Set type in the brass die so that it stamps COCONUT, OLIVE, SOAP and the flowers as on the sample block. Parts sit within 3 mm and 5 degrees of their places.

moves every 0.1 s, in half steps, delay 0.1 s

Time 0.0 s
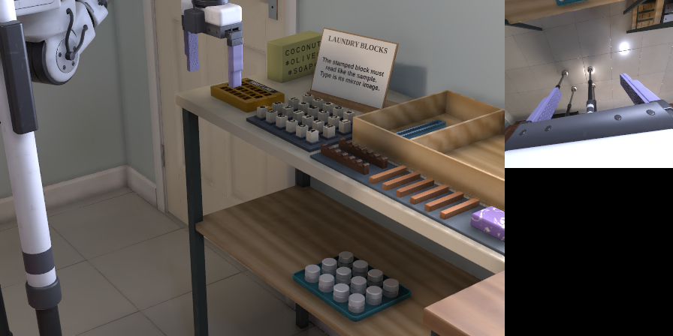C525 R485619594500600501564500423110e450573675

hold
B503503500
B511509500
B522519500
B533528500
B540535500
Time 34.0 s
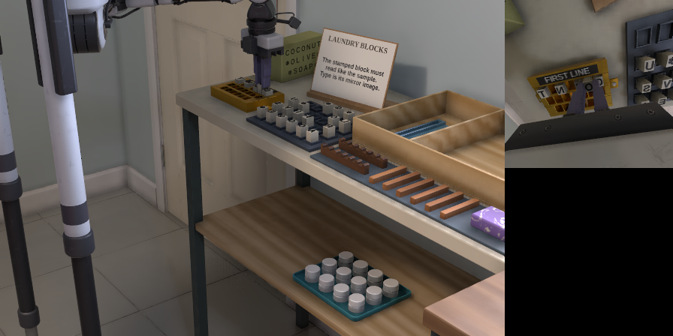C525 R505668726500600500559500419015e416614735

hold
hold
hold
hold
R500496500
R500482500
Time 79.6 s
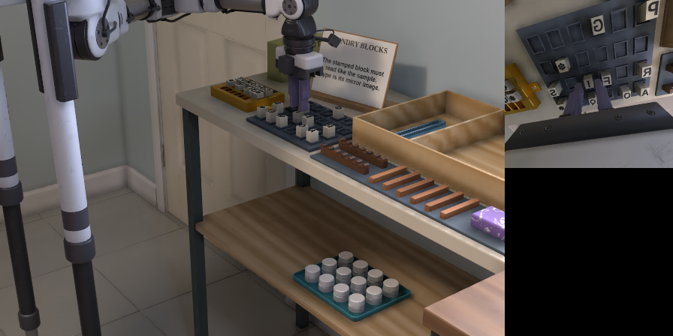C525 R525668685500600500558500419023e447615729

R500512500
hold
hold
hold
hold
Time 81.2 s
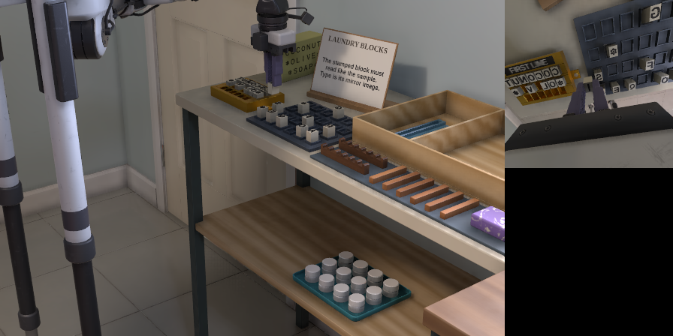C525 R509660707500600500558499419015e427612734

R432506600
R440508589
R454514564
R471514541
R488510519
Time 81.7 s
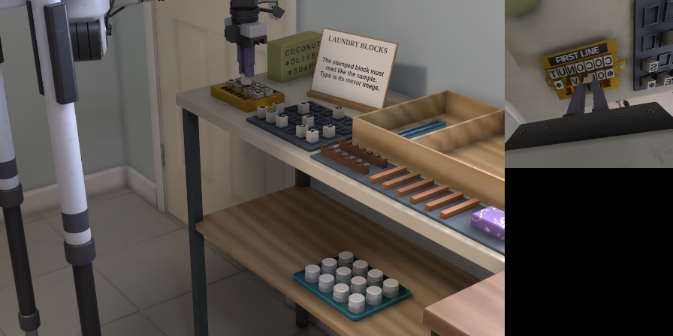C525 R494662728500600499558499419015e406614735

hold
hold
hold
R500510500
R500520500
R500526500
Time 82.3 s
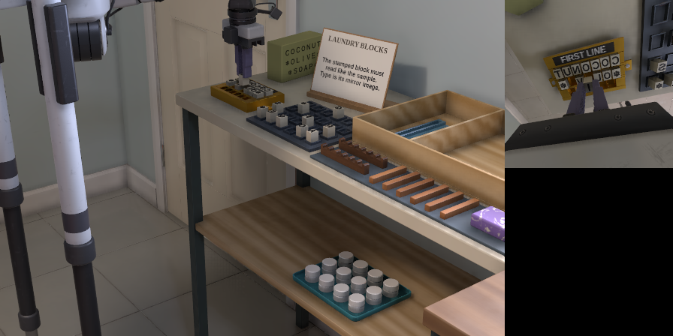C525 R493663729500600500558500419015e405615734

R501522499
R500518500
R500514500500500500510
R500508500500500500508
hold
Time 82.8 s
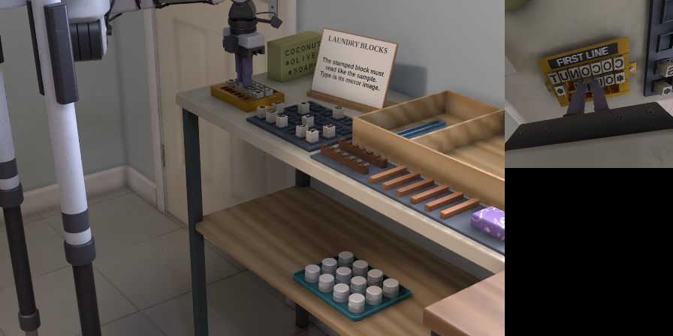C525 R494668729500600500558500419015e404618734

R500500500
R500498500
R500484500
R501470499
R506466484
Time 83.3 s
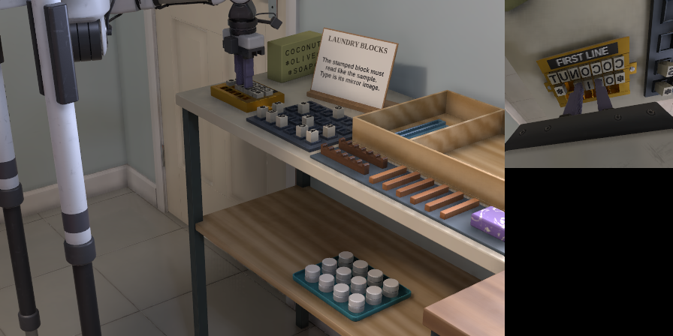C525 R493668729500600500558500419023e404617734

R513476464
R526486432
R535496403
R543500385
R545502380e579502501
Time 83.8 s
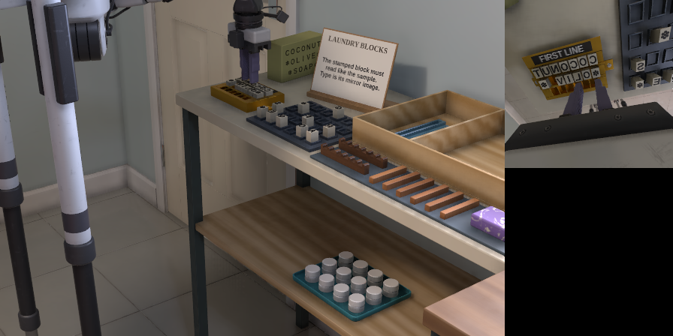C525 R498662717500600500558500419023e411614735

R544506381e586506496
R540512388e589510490
R530516415e566506492
R519518445
R508512475
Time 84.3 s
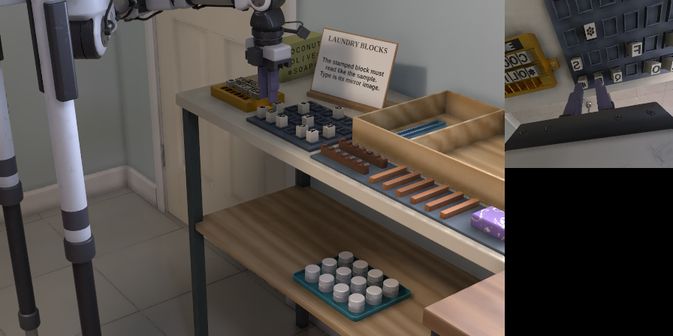C525 R509665689500600500558500418023e432615734

hold
hold
R500500500
R500502500
R500510500
R500518500499500501500
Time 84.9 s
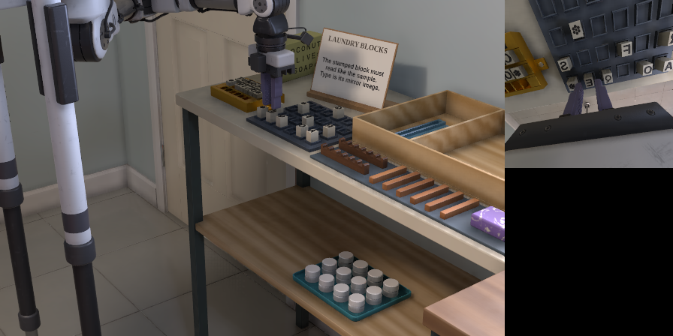C525 R510666686500600500558500419023e434615733

R500522500
R500520500500500500477
R500512500
hold
hold
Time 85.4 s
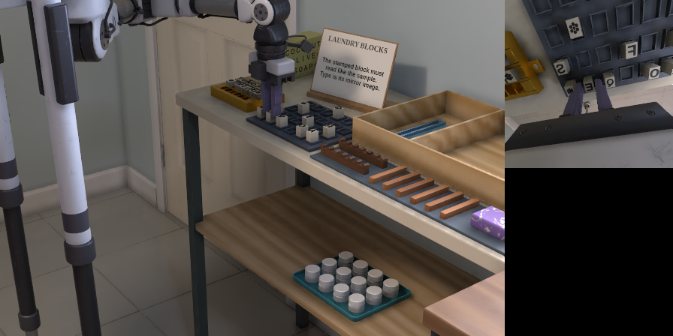C525 R510671686500600500558500419023e434617733

hold
hold
R500496500
R500476500
R499456501
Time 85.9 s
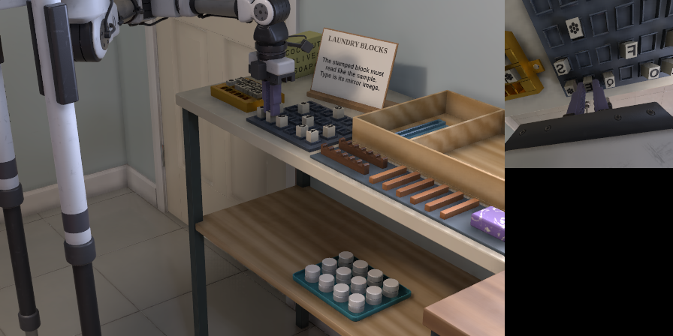C525 R510670686500600500558500419015e434617733

R494448513
R488454529
R477472560
R466488587
R456498608
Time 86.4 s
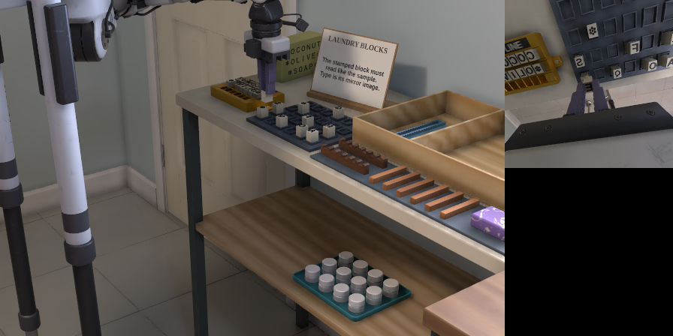C525 R506660694500600500558500419015e429612734

R452500615e411510504
R451502619e416510498
R451502619e423506496
R453506613
R456510600
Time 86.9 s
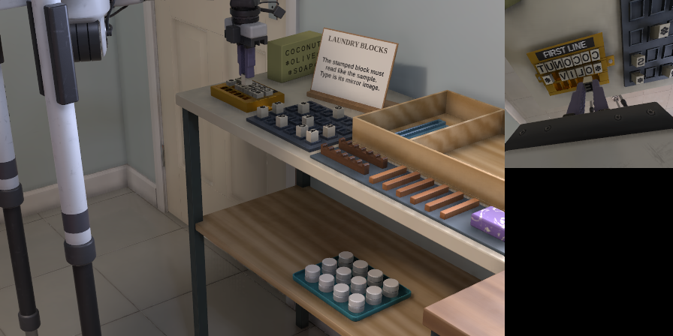C525 R494660723500600499558499419015e408614735

R468512576503500500500
R480514547
R491510522
hold
hold
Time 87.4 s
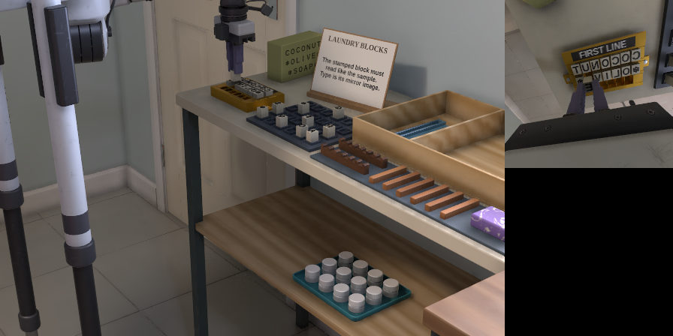C525 R488663737500600500558500418015e399615734

hold
R500510497
R500520497500498500500
R500524497
R500522500
R500518500
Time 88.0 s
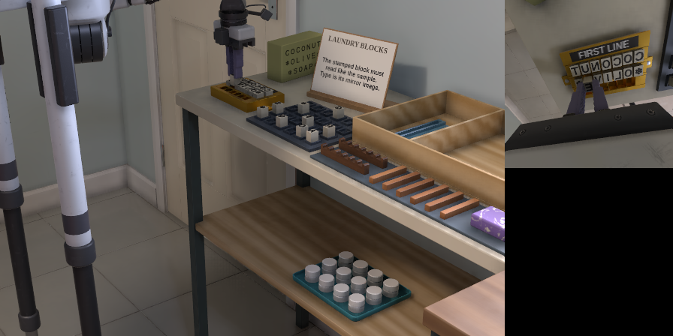C525 R488666737500600500559500419015e399616733

R500514500500500500510
R500508500500500500508
hold
hold
R500498500
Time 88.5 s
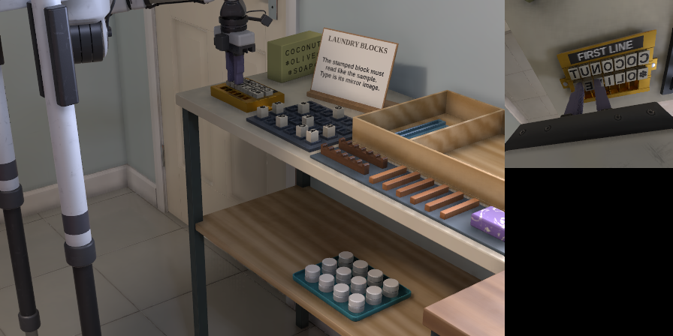C525 R488669737500600500559500419023e399618733

R500484500
R501470499
R511466491
R524474476e523494504
R547486456
